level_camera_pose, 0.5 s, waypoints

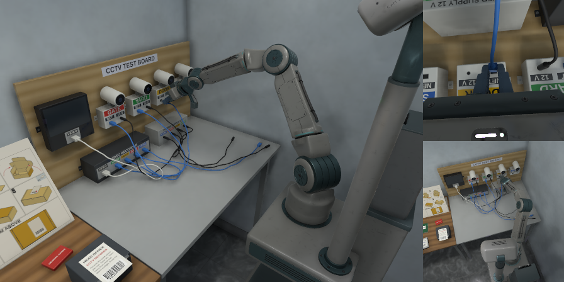R -191 509 1224, -65 63 44, -56 0 -83, 14. Base. Camera 717, 1 51 86, 100 -3 0
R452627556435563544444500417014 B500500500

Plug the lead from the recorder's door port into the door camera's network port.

R449627558435562544444500417000
